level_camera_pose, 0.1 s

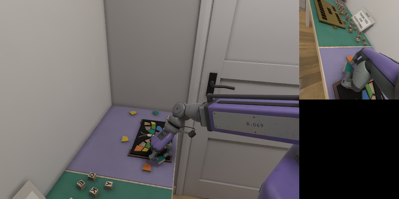R 62 617 614, 4 100 2, -87 4 -48, 6, tips 18 29 104, 18 67 105, 7 32 71, -8 29 65, -17 31 57. Base. Camera 650, 1 47 88, 100 -2 0
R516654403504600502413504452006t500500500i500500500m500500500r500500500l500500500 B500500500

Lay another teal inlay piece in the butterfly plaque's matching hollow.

R513653413505600504402506483000t500505498i501493497r500500499l500500501
